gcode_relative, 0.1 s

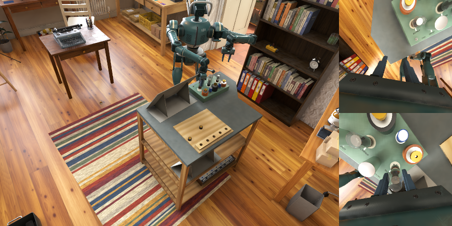R 569 25 126, 1 0 -100, 100 9 1, 36. L 326 270 216, -1 1 -100, -10 -99 -1, 44. Base. Camera 2104 -336 1282, -71 5 -70, 2 100 5

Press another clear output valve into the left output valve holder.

T1 G91 G1 X0.1 Y0.6 Z-2.9 A0.0 B0.0 C0.0 S28.5
